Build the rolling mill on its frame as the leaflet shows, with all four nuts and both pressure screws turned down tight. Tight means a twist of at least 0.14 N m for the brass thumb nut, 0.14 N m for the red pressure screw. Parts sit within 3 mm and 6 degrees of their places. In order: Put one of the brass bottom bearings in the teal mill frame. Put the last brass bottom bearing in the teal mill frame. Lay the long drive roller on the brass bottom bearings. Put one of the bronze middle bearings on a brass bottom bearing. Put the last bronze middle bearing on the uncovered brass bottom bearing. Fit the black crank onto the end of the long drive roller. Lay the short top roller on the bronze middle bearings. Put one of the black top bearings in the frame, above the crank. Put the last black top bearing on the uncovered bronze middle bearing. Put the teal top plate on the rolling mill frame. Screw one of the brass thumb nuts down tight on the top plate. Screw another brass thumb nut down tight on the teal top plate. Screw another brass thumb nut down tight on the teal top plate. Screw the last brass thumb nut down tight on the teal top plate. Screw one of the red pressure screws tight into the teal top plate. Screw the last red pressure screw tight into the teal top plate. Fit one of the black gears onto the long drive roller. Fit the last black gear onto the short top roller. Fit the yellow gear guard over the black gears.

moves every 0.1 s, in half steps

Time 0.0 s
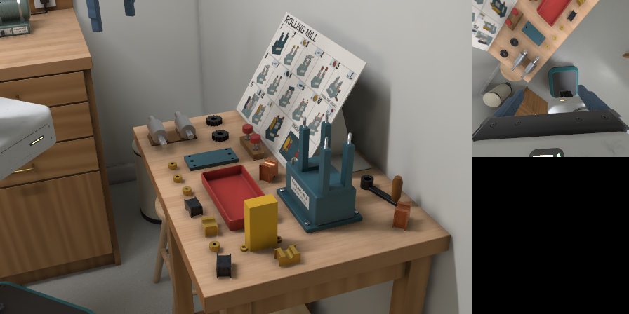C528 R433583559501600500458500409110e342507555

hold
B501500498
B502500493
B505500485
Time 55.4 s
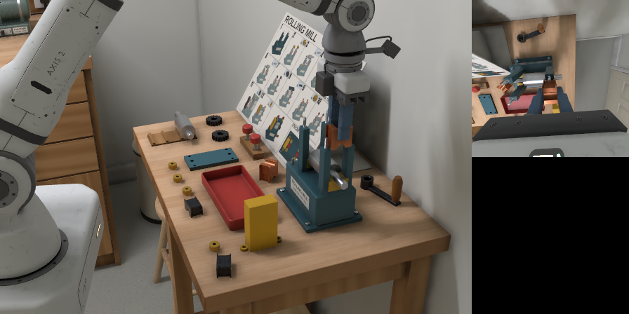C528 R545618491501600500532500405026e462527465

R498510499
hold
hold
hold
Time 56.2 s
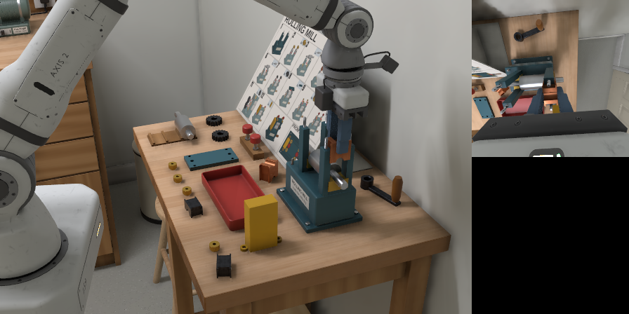C528 R545626491500600500532500405026e464528465

R501550498
R500542497
R500530497
R501518498
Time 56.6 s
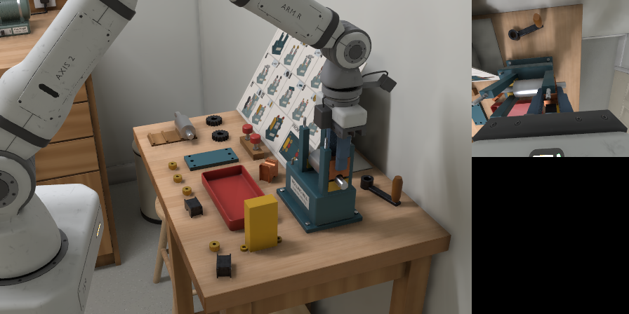C528 R545634491500600500532500405026e467531466

R500508497
hold
hold
R500500497500500500510
R500500497500500500508
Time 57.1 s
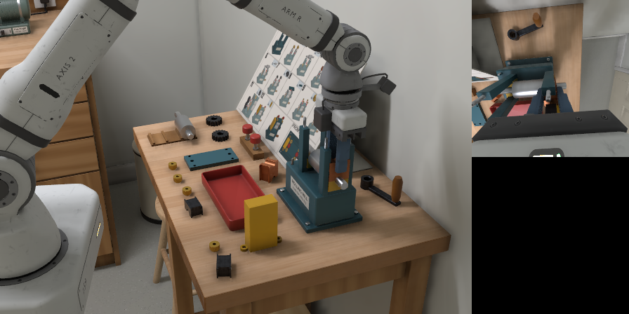C528 R545635491501600500532500405026e468531466

hold
R500500500
hold
hold
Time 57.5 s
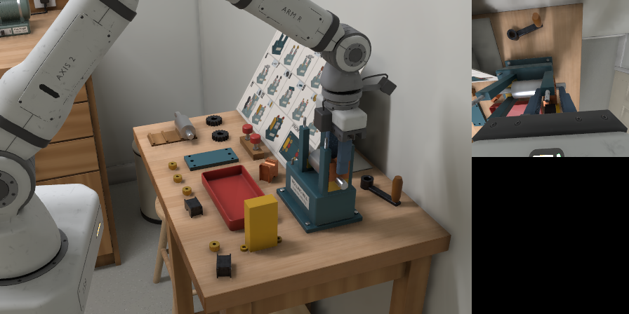C528 R545635491501600500532500405034e468531466

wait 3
R500484500
R499466502
R498442503
R495424509500498500503
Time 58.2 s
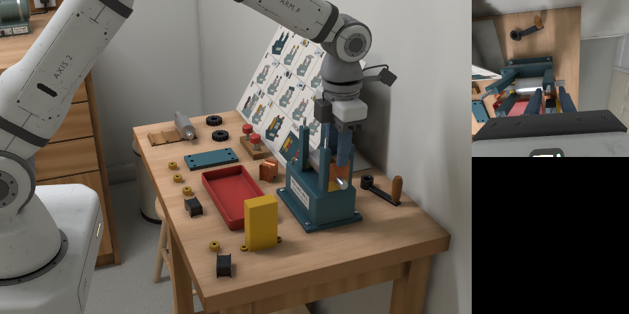C528 R545629491501600500532500405034e465530466

R488412526500492500500
R474414546500484500500
R460430568500476500500
R451452583500472500504
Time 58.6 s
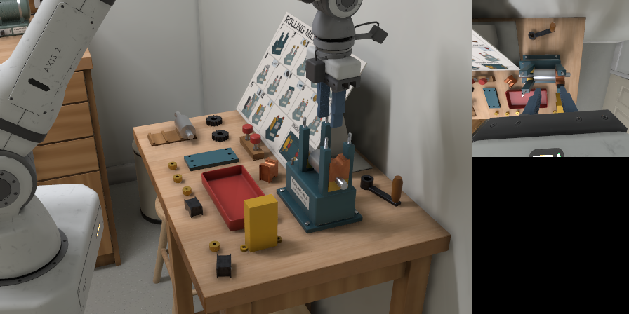C528 R540612500501600500541500409037e458525467

R443482593499470502500
R442506594500470500500
R443532590500470500500
R446550582502470501500
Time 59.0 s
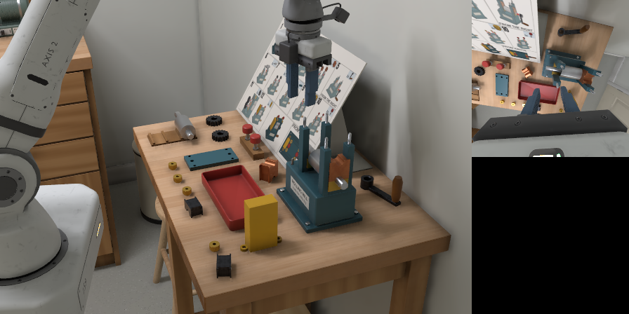C528 R529612518501600500559499420041e452523474

R451568573502468501500
R458582564502468501503
R464592553500470500500
R468598544500472500500
